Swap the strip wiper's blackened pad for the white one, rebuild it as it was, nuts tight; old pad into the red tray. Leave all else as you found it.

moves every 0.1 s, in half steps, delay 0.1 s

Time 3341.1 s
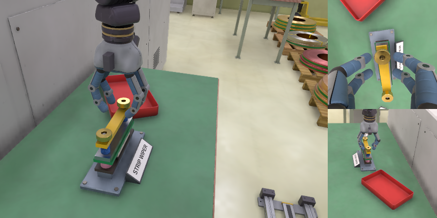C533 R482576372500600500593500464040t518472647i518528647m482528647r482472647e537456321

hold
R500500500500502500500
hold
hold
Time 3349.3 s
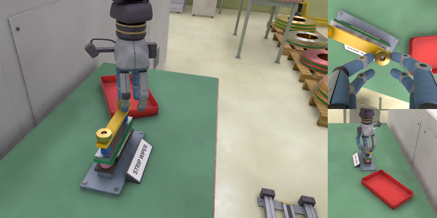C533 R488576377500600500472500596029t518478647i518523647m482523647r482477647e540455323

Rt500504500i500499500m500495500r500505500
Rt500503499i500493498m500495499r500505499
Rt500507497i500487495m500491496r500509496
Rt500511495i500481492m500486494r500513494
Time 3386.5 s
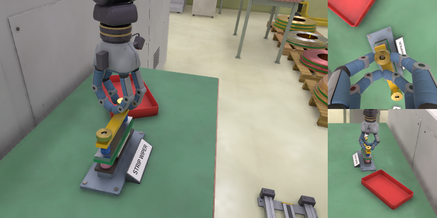C533 R481576372500600500590500457024t519480646i518520646m482506642r482493642e537456321

R516500498500402502500t499508497i500487495m500501500r500499500
R516500500502388502500t499507497i500488496m500502501r500498501
R516500502502382500500t499506498i500489497m500503501r500497501
R515500506502380500500i500490497m500503501r500497501
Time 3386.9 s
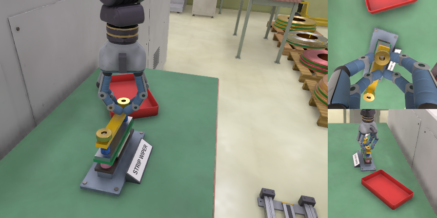C533 R484576371500600500597500524024t519480646i518520646m482508643r482492643e539455321

R514500513500380500500t499508497i500487496m500500499r500501500
R512500515500382500500t499508497i500485495m500498499
R508500515500382500500m500497499r500503499
R508500515502380500500t499510496i500484494m500497499r500503498
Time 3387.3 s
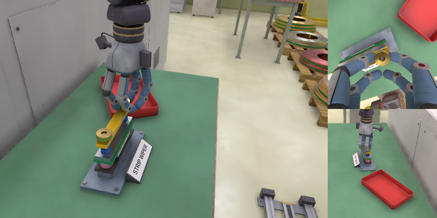C533 R487576374500600500539500592024t518480646i518521647m482508642r482492643e540455322

R502500518502380502500t500508497i500485495m500499500r500501499
R498498516500380500500t500509497i500484494m500499499r500502499
R496498517500382500500t500510497i500483494m500498499
R492500515502380500500m500497499r500503499
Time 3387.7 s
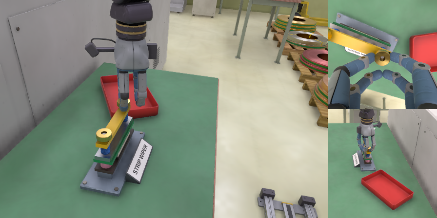C533 R487576378500600500458500591023t519481646i518520646m482507642r482493642e540456324

R492500515502380500500
R487500512500380500500m500498500r500502500
R485500508500382500500t499509497i501485495m500499500r500501500
R485500506502382500500i501487495m500501500r500499500
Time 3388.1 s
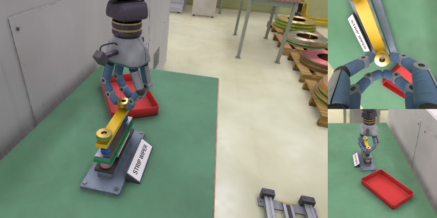C533 R484576380500600500405500531024t520480646i518520646m482507642r482493643e538457325

R482500502502380500500t499508497i501488496m500502500r500498500
R482498498502380502500t499507498i501489497m500503501r500497501
R482498498500380502500t499507498i501490497
R485500492500380500500t499510497i501487496m500498500r500502500
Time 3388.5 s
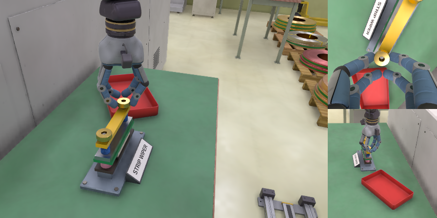C533 R481576379500600500413500451024t519479647i518520646m482509643r482490643e536458326

R485500490502380500500i501487496m500497499r500503499
R490500483502382500500i501487496
R492498483502382502500t499508497i501488496m500501500r500499500
R496500482500382502500t499507497i501491497m500502501r500498501
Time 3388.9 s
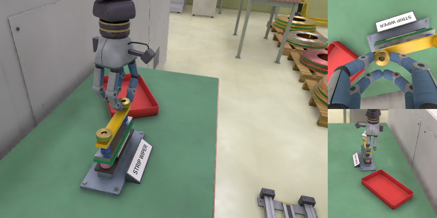C533 R479576377500600500477500403024t519479647i518520647m482507643r482492643e535458324

R500500482500380500500i502492497m500504501r500496501
R498500484500392500500i502492498m500503501r500497501
R505500487502414500500t499509497i502488496m500499499r500501499
R505500491500446500500t499512496i502485495m500494498r500506498
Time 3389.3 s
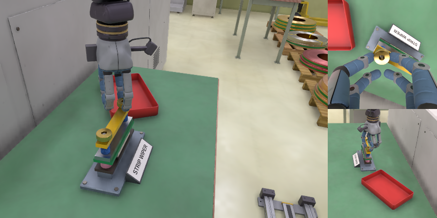C533 R479576374500600500548500413025t519479646i518520647m482510643r482489643e536457323

R502500496500474500500i502484494m500493497r500507497
Rt500514496i502484494m500494498r500506498
Rt500513496i502484494
Rt500512496i502484494m500497499r500503499
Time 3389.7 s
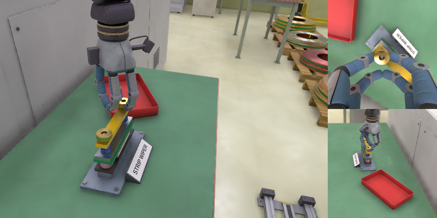C533 R480576373500600500558500419024t519480646i518519646m482506642r482493642e536457322

R500500500500504500500t499506498i501492498m500499500r500501500
R500500500500508500500t499500500i500499500m500500499r500500499
R498500502500520500500t500499500i500501500m500501500r500499500
R496500504500534500500
R497500508500558500500t500500499i500501499m500501500r500499500
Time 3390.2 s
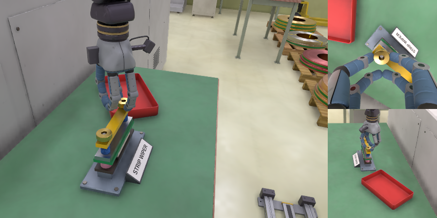C533 R479576373500600500550500413027t519478647i518521647m482507642r482492642e536457322

R497500512498584500500t500499499m500502500r500498500
R500500516498602500500t500496500i500505500m500506501r500494501
R500500516500608500500t500492500i500507500m500515503r500485503
R504500516500610500500t500493500m500516503r500484503
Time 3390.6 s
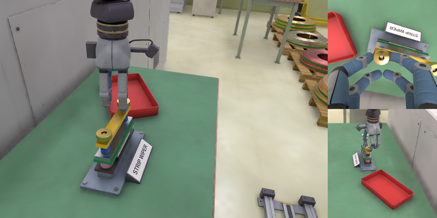C533 R479576376500600500502500400030t519476646i518522646m482509642r482490642e535458324

R506502515498610500500t500497500m500514503r500487503
R510502515498608500500t500501500r500492502
R512500513500608500500m500505501
R515498508500610500500
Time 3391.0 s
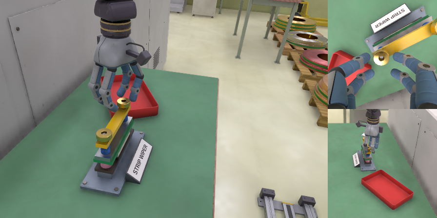C533 R480576379500600500425500433041t519471646i518528646m482526646r482474646e536458326

R515500506498610500500
R516502502498608500500r500499500
R516500500498608498500
R518498498500610498500
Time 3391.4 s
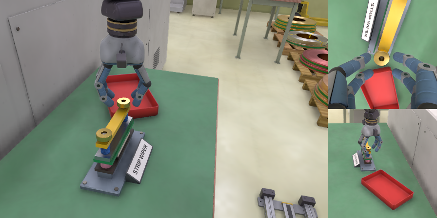C533 R483576380500600500400500504041t519471646i518528646m482528646r482473646e538458326

R516500496500610500500
R513500490500608500500
R511500489498608500500
R509500489498586500500
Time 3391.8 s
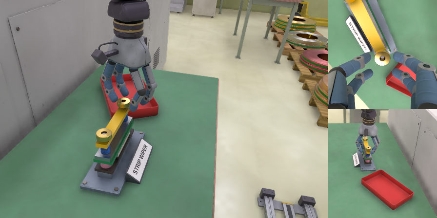C533 R486576379500600500424500565041t519471646i518528646m482528646r482472647e539456325

R505502495500546500500
R500502498500514500500
hold
hold
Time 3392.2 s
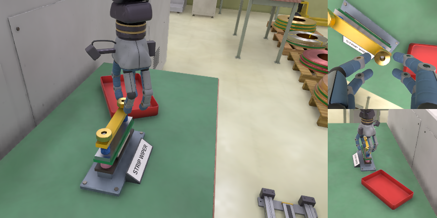C533 R487576378500600500455500589041t519471646i518528646m482528646r482472647e540456324

Rt500503500i500497500m500497500r500503500
Rt500507500i500494500m500494500r500505500
Rt500510500i500490500m500491500
Rt500505500i500496500m500496500r500505500
Rt500504500i500496500m500496500r500505500
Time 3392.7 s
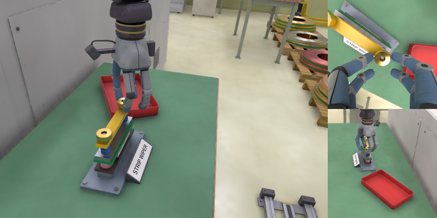C533 R487576378500600500455500589030t519478646i518523646m482523646r482476646e540456324

Rt500499500i500501500m500497500r500505500
Rt500504499i500494499m500495499r500504499
Rt500509497i500488496m500490496r500509496
Rt500513495i500482493m500486494r500513494
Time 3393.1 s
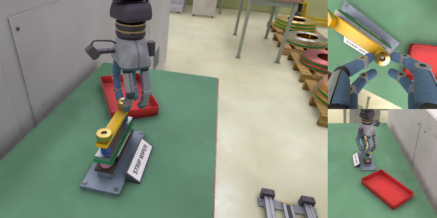C533 R487576378500600500455500589026t519479647i518522647m482517646r482482646e540456324

Ri500483494
R500500502500494500500t500513496m500492498r500508498
R500498502500486500500i500483494m500497500r500503500
R498498504500470500500
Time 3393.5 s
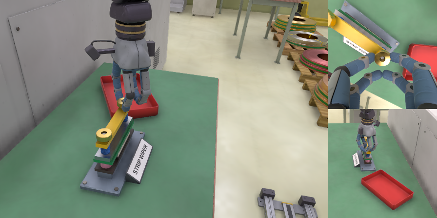C533 R487576378500600500453500589024t519480646i518520646m482506641r482492641e540456324

R495498507500450500500
R493500509502426500500t499510496i500485495m500501500r500499500
R489500509502406500500t499508497i500488497m500503501r500497501
R485500508500394500500t499507498i500490498m500504502r500495502
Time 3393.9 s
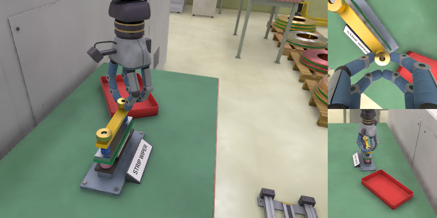C533 R486576379500600500427500569024t519481647i518521646m482506642r482492642e539457325

R485498508500388500500t499506498i500491498m500504502
R484498504500386502500
R482500500502386502500
R482500498502388502500m500501500r500499500
